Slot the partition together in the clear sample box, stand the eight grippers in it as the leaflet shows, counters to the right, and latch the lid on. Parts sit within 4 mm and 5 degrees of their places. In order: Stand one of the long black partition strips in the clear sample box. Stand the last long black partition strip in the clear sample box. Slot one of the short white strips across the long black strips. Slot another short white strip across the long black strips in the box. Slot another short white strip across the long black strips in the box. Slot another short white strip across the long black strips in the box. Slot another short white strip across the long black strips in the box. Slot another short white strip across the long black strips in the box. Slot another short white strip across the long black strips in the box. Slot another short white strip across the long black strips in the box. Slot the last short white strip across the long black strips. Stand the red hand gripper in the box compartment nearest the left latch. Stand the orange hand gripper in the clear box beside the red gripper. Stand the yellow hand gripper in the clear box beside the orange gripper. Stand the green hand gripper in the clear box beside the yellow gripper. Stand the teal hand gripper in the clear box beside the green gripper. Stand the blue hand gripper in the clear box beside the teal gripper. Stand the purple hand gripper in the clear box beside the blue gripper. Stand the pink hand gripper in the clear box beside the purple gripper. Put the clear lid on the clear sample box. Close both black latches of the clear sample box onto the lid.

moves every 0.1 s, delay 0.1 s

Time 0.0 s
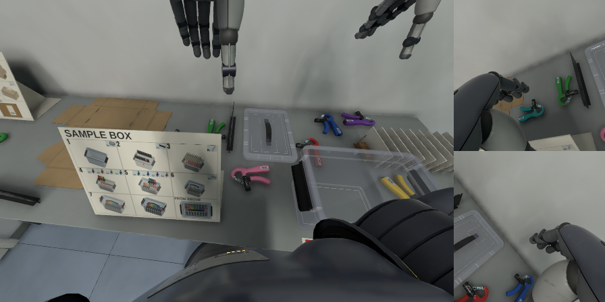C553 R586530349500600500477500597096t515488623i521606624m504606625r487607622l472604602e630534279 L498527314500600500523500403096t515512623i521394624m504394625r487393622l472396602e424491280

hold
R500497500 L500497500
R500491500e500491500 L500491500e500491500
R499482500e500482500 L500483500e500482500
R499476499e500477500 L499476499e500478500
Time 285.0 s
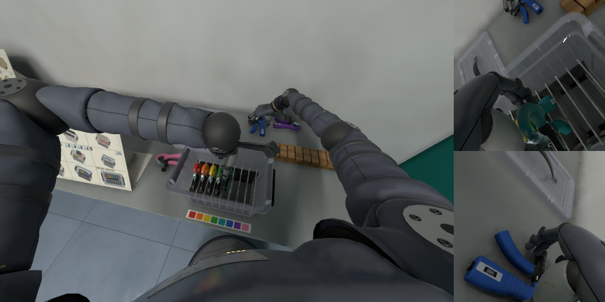C553 R546648406503599513403500522075t515502624i524592626m507591625r490540566l479540559e581581322 L502605311489597477479475406051t515487624i524420626m506422626r490457556l478458551e421540303

R500506500 L501519502499500500500
L501519502
L501519503499500500500
L501518503
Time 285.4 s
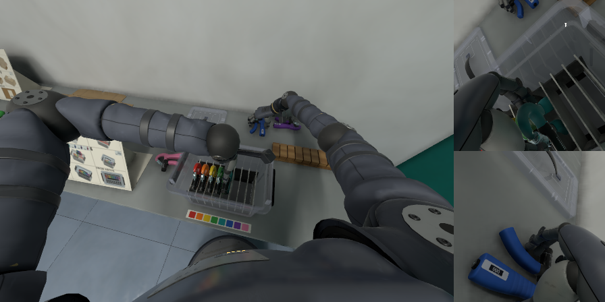C553 R546649406503599513403500522075t515502624i524592626m507591625r490540566l479540559e580581322 L502612312489596476479474406051t515487624i524420626m506422626r490457556l478458551e422545304

L501515502
L500513501500500500500e503504501
L500512501
L501510502
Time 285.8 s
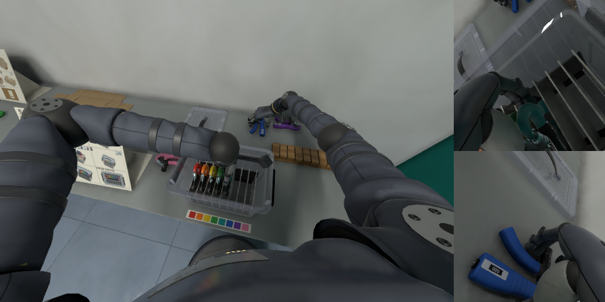C553 R546649406503599513403500522075t515502624i524592626m507591625r490540566l479540559e580582322 L502620313488596475479473406051t515487624i524420626m506422626r490457556l478458551e423549304

hold
L500501500t503470494i496517497
hold
L500500500500500501500
hold
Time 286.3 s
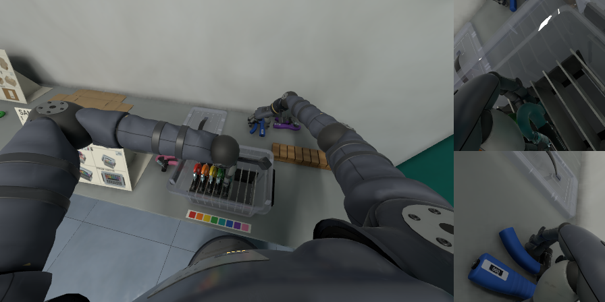C553 R546650406503599513403500522075t515502624i524592626m507591625r490540566l479540559e580581323 L502622314488596475479473406051t515487624i524420626m506422626r490457556l478458551e424550305

R500500500
Rt500505500i500496500m500496500 Lt502477496i497513498m501510497
Rt500512500i500488500m500488500 Lt501492499i499504499m501503499
Rt500512500m500488500 Lt500501500i500499500m500499500
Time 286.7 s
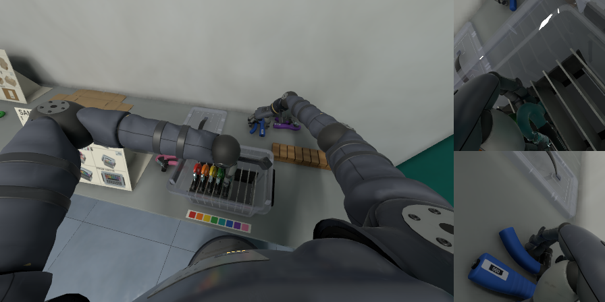C553 R546650406503599513403500522071t515504624i524590626m507590625r490540566l479540559e580581323 L502622314487596475479473406051t515488624i524420626m506422626r490457556l478458551e424550305

Rt500512500i500489500m500488500 Lt500502500i500498500m500498500
Rt500498500i500488500m500495500 Lt500503500i500497500m500497500
Rt500502500i500499500m500498500 Lt500504500i500496500m500496500
Rt500511499i499498499m500496498r500500498l500500498 Lt500510500i499488500m500486500r500502504l500501504
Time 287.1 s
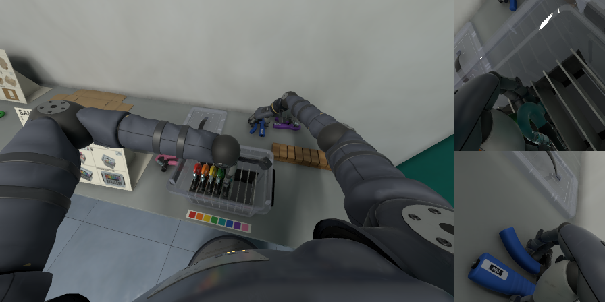C553 R546650406503599513403500522054t515509625i524577626m507580626r490540566l479540559e580581323 L502622314488596475479473406057t515490624i524417625m506420626r490457556l478458551e424550305

Rt501522498i499497499m499494498r500500497 Lt500508500i499491500m500488500l500501503
Rt501521497i499494499m499493498l500500497 Li499495500m500492500r500502507l501502506
Rt501520497i499490499m499489498r500500497 Lt500501500l500501503
R500498500r500500497l501501498 L499499500r500500504
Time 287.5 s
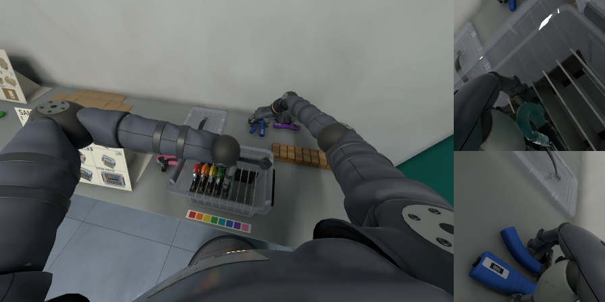C553 R546650406503599513403500522052t515513624i523579625m506581625r490540563l479540557e579581323 L502622314488596475479473406076t515499624i524408626m506408626r490459561l479460555e424550305

R500491500r500500497l501501498 L499491500r500500502l500500502
R500483499m500489498r500500497l501501498 L500482499r500500502
R501476492500496500500 L501471499r500500502
R504472484499492500500r500501497l500500498e526488493 L500463499l501500502
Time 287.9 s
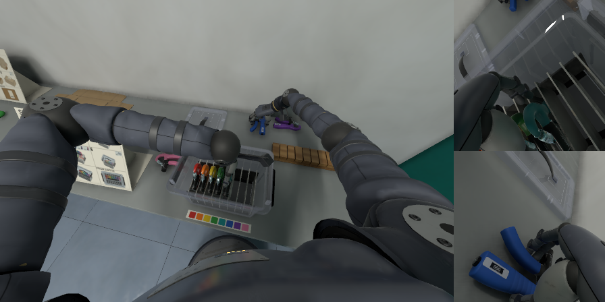C553 R546644405503599513402500520052t515513624i523579625m506580625r490540560l479541554e584580321 L502614314488596475479473406076t515499625i523408626m506408626r490459565l478461558e423546304

R507468475498489501500 L499460501498500498500
R508465467497485502500 L498462504496501495500
R508464464498483503500r499501498l500501498 L497467509493503491500e478491492
R507464464498482503500 L496472513491504487500
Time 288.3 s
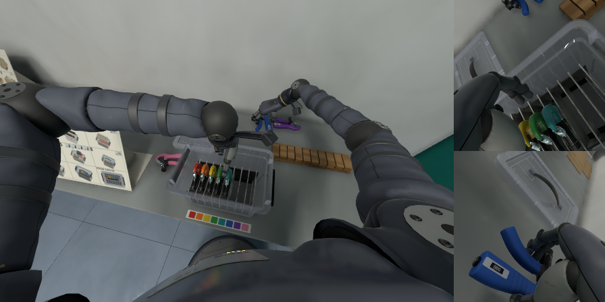C553 R549629392498599511400498500052t515513624i523579625m506580625r490541557l479541552e598574316 L502598316494595470475469408076t515499625i523408626m506408626r490459566l479461559e417540302

R506465463498482504500 L495476515490504485500
R504466463499482505500r500502499 L496479515490504485500
R503469462500482506500 L496480516490504485500
R501470461501482506500e521489484 L497481517490504485500
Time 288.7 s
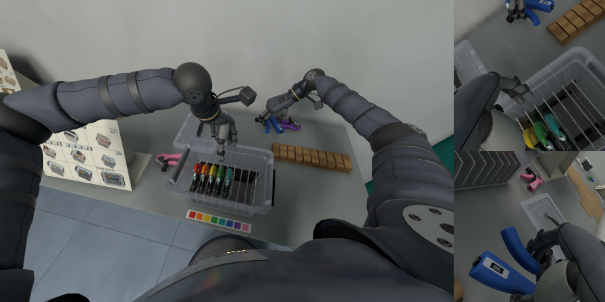C553 R551615376489599509404492473052t515513624i523579625m506580625r490543556l478542551e609570309 L501588322512589455462463415076t515499625i523408626m506408626r490459566l479461559e408544299

R499470460502483507500 L497483518490505484500
R497471459503484508500 L496484517490505484500
R495472458505484508500 L496484518490505485500
R493472457506484508500 L497484519491505485500
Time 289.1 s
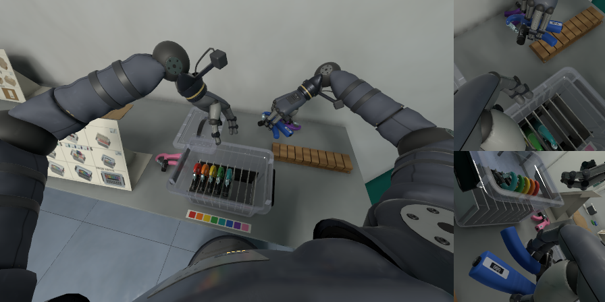C553 R549602358477597511415485450052t515513624i523579625m506580625r490543556l478542551e618566301 L500580329528576441447461425076t515499625i523408626m506408626r490459566l479461559e406552298

R489472458507485509500 L498483519491505485500
R485473459508486509500 L498483520491505485500
R479473461509487508500 L498483521491506485500
R473474464510488508500t499520497i500491499e507490491 L498483522491506485500
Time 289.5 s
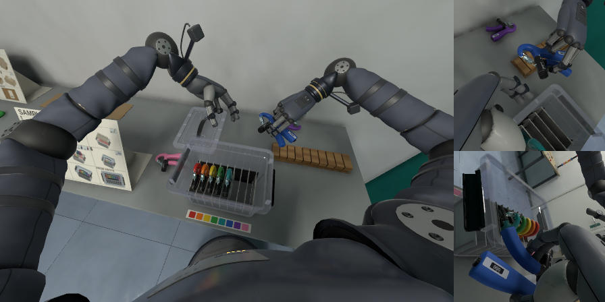C553 R544592342465592515427483433052t515513624i523579625m506580625r490543556l478542551e623563294 L499573337537562430434464433076t515499625i523408626m506408626r490459566l479461559e410556299

R466475470511489508500 L500483522492506485500
R462477475511490507500 L501484522493505487500
R461480479511492506500 L500488518495504491500
R463482483510493505500 L500492512496503494500
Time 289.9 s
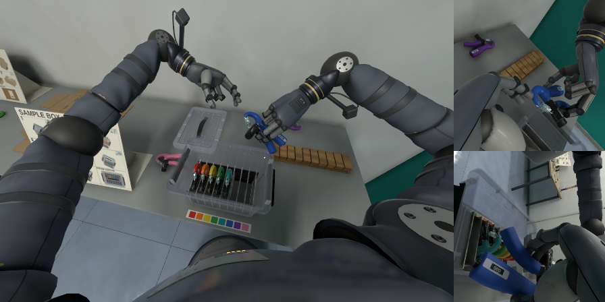C553 R526581329452584525442490419052t514513624i524579625m506580625r490543556l478542551e623561295 L500565347542544420422473444076t515499625i523408626m506408626r490459566l479461559e423558304

R472487487507495504500 L500496505498501497500
R482491491505497503500
R492495496
R498498499
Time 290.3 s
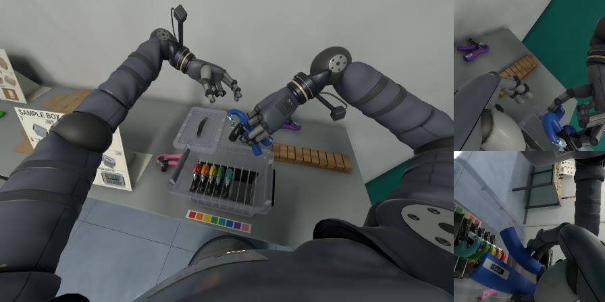C553 R518576325447580529446495416052t514513624i524579625m506580625r490543556l478542551e619563300 L500564348542541419420474445076t515499625i523408626m506408626r490459566l479461559e426557305

hold
Rt501519497
L500500499
L504503493500501499500
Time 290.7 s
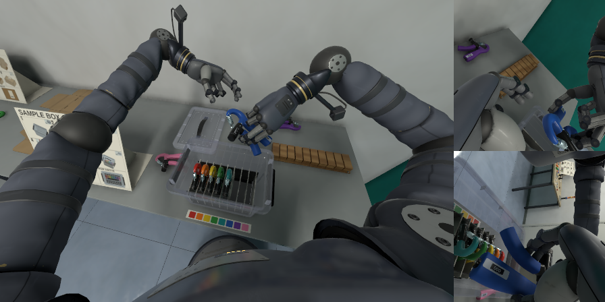C553 R518576325447580529446495416052t514513624i524579625m506580625r490543556l478542551e619563300 L500564348542541419421474445076t515499625i523408626m506408626r490459566l479461559e426557305

L508506487501501499500
L510508482501501499500
L511509480e488512495
L510510481e489511495
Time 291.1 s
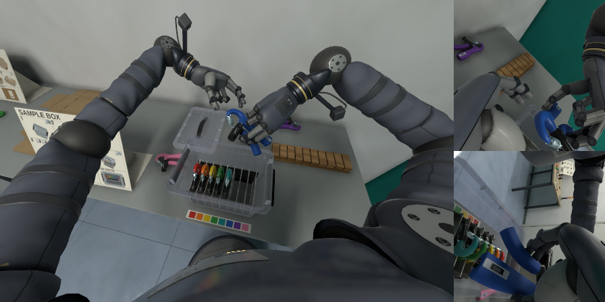C553 R518576325447580529446495416052t514513624i524579625m506580625r490543556l478542551e619563300 L503566342541541419419475446076t515499625i523408626m506408626r490459566l479461559e423561303

L509509483e491508496
L507507487e494507497
L505505490
L502502494
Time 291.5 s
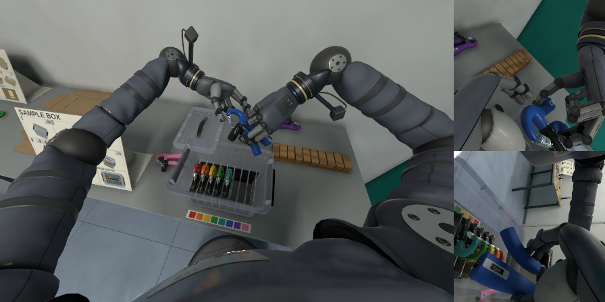C553 R518576325447580529446495416052t514513624i524579625m506580625r490543556l478542551e619563300 L507570335541541419419475446076t515499625i523408626m506408626r490459566l479461559e419565302

Rt502520497
hold
L500500500
Lt500496500i500503500m500504500
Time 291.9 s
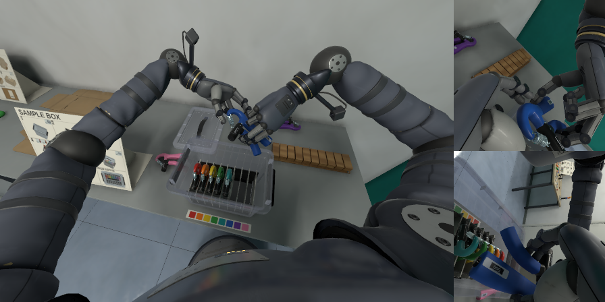C553 R518576325447580529446495416052t515513624i524579625m506580625r490543556l478542551e619563300 L507570334542541419419475446076t515499625i523408626m506408626r490459566l479461559e418566301

Lt500489500i500511500m500512500
Lt500489500i500511500
Lt500489500i500511500m501512500
Lt500490500i500512500m501512500
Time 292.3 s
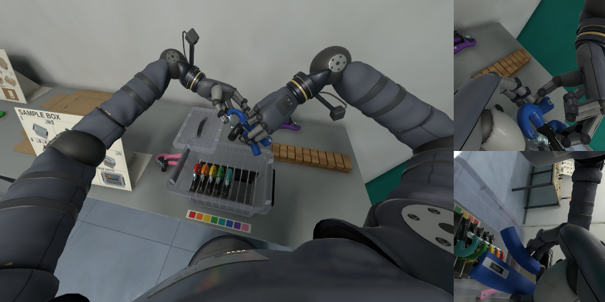C553 R518576325447580529446495416052t515513624i524579625m506580625r490543556l478542551e619563300 L507570334542541419419475446055t515489625i524419626m506418626r490459566l479461559e418566301

Lt500501500i500500499m500501500
Lt500489499i499503499m500504498r500500499l500500499
Lt501477496i499507498m500509496r500500497l500500497
Lt502470494i499513499m500514496
Lr500500497
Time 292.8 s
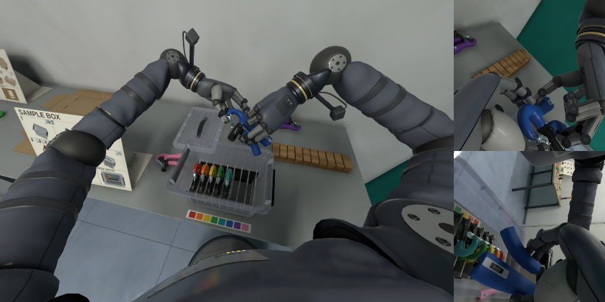C553 R518576325447580529446495416052t515513624i524579625m507580625r490543556l478542551e619563300 L507570334542541419419475446052t515487625i524420625m506420625r490459565l479461558e418566301

Lt502471494i498516498m500518496r500500497l501499498
Ll501499498
Lr500500497l501499498
Rt500515498i500493499m499492498 Lr500500497l500500498
Rt500505500i500498500m500497500
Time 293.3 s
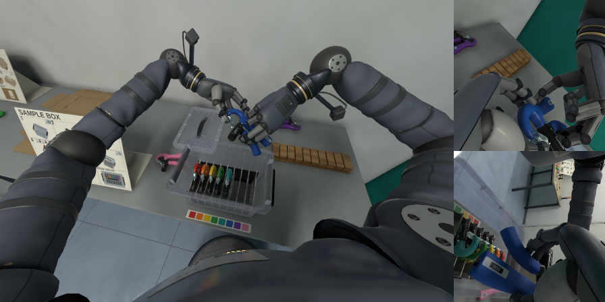C553 R518576325447580529446495416052t516513624i524579625m507580625r490543556l478542551e619563300 L507570334542541419419475446051t515486624i524422626m506420626r490459560l479460554e418566301

Rt500499500i500501500m500501500 Lr500499497l500500498
Rt500498500i500502500m500502500
Rt500497500i500503500m500503500
Rt500496500i500504500m500504500 Lt502470493r499499499l500499499
Ri500505500m500504500r500498504l500498504
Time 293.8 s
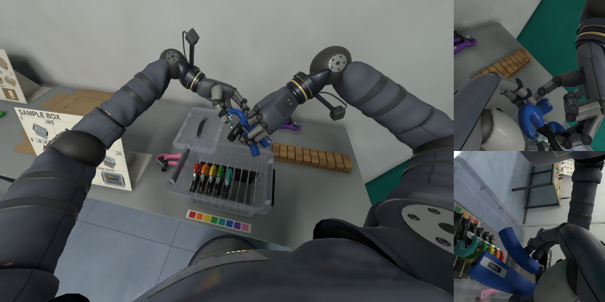C553 R518576325447580529446495416058t516510624i524582625m507583626r490543556l478542551e619563300 L507570334542541419419475446050t515486624i524422626m506420626r490458557l479460552e418566301

Rr500499504l500499503
R501499499t499499500m500501500r500498507l501498506
R505493497l500499504 L500498498501499502500
R510486495r500500504l500500503 L500495495503498505500
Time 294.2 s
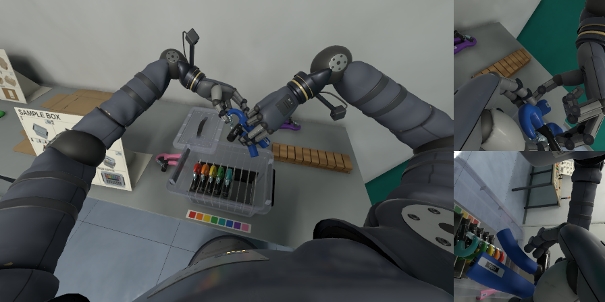C553 R518576325447580529446494416064t515507624i524586625m507587626r490541561l479540556e619563300 L507570334541542419420475446050t515486624i524422626m506420626r490458556l478459551e418566301

R514480497500502500500r500500502l500500502e510487490 L501491491506496509500
R517477504499505500500r500500502 L502489487508495512500
R519481520497510500500 L502489485508494514500
R519486536496515500500r500500502l500500501 L502491484508493515500
